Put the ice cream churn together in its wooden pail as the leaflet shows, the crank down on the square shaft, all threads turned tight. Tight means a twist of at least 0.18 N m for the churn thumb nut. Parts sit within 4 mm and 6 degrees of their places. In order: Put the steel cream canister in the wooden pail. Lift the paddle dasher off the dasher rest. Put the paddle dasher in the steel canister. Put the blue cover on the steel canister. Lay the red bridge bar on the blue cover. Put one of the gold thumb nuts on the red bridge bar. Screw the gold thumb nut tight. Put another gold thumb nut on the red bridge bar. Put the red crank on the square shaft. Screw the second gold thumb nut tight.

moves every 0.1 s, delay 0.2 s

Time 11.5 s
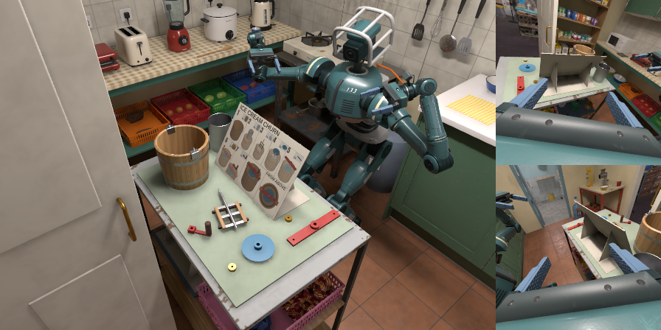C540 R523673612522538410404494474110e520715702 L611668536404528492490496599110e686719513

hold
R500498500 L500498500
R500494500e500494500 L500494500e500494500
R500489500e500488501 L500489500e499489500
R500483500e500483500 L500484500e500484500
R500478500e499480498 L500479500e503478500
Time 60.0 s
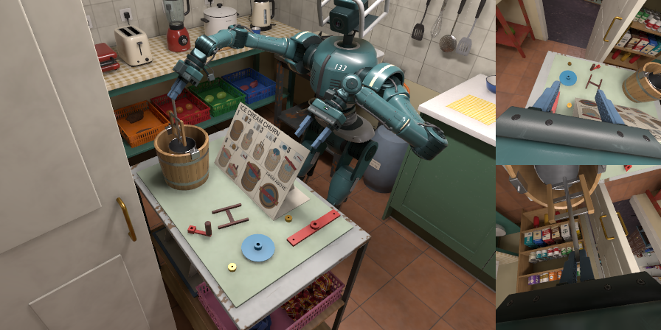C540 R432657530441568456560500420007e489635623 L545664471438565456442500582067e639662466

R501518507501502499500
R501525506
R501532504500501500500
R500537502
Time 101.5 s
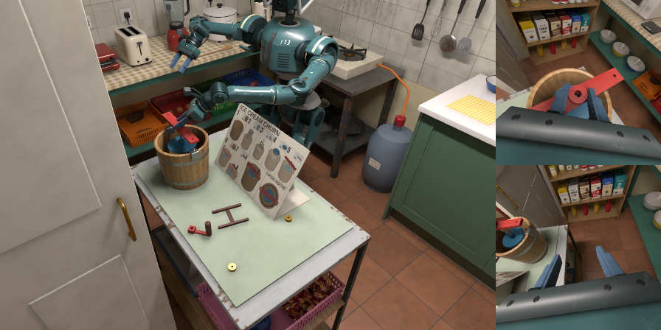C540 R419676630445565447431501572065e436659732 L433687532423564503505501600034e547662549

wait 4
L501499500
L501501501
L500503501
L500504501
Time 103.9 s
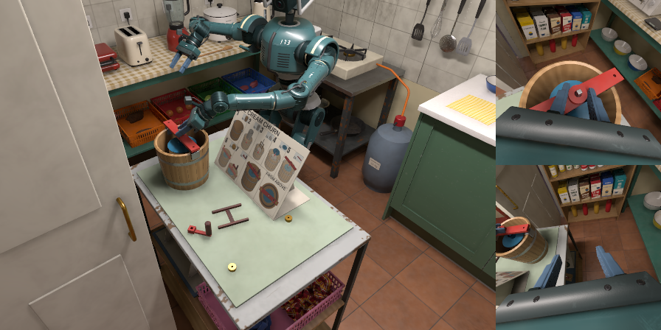C540 R419676630445565447431501572065e436659732 L433697532423564503505501600034e547667549

L500503500
L501503500
L501501501
hold
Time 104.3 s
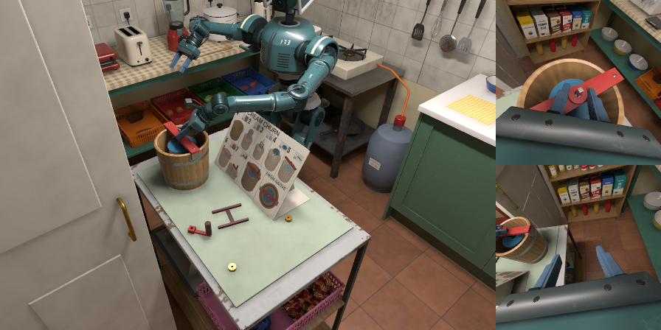C540 R419676630445565447431501572065e436659732 L433699531423564503505502600034e547668549

hold
L500501500500500499519
hold
hold
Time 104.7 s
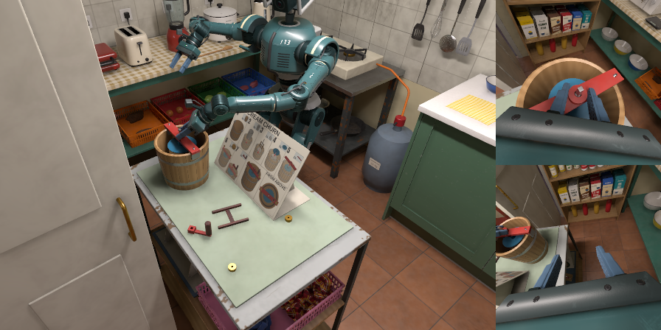C540 R419676631445565447431501572065e436659732 L433699532423564503505502600034e548668549

hold
hold
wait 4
L500502500
hold
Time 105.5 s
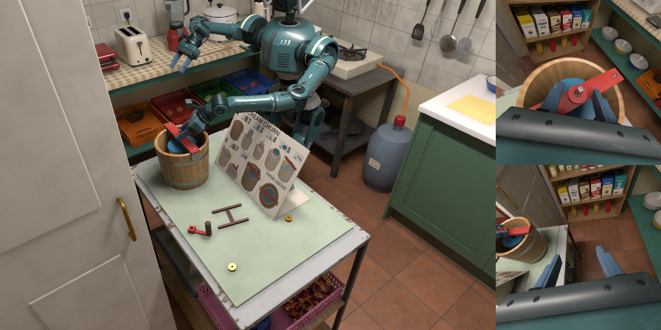C540 R419676631445565447431501572065e436659732 L433699532423564503505501600053e547668549

hold
L500497500
L501492500
L503483500
L507476500500499500505
L517474502500498500500
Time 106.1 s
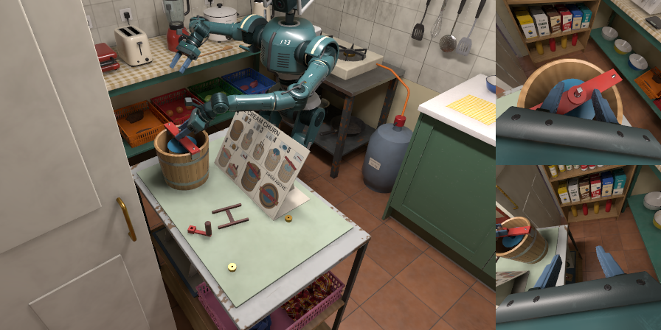C540 R419676631445565447431501572065e436659732 L433697532423564503505501600053e547667549

L529478504500498500507
L540483504500497499500
L548487504500496499503
L552490504500496499500
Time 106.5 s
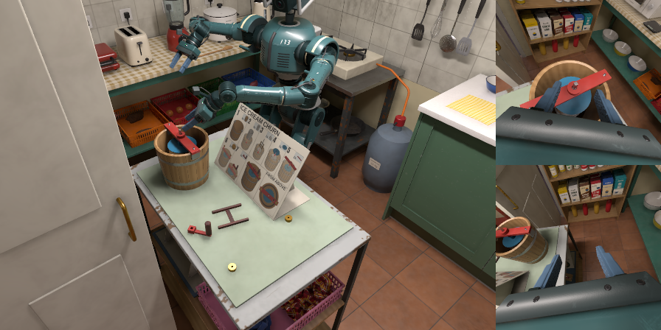C540 R419676631445565447431501572065e436659732 L443687533423564501502501600063e556662545

L554492503500496499500
L554492502500495499500
L553492501501495499500
L553493501501496498500
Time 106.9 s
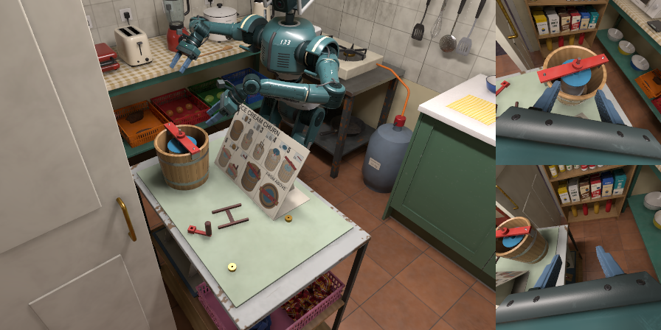C540 R419676631445565447431501572065e436659732 L466682534424565495495502600066e578660539

L554493500500496498500
L554493500500496499500
L553493500501496499500
L553493500501496498500
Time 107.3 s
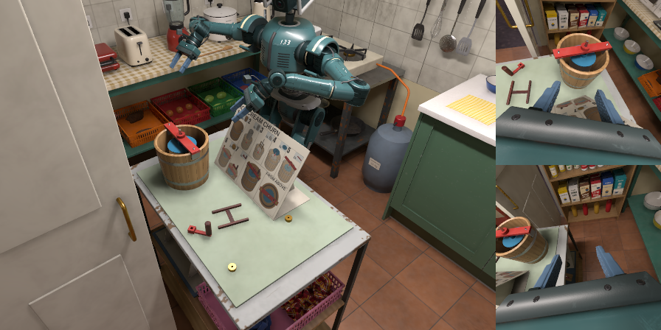C540 R419676631445565447431501572065e436659732 L489679535425566490488502599066e600658540

L554493500500496498500
L554495499500496499500
L552497497501496499500
L550502491501495499500
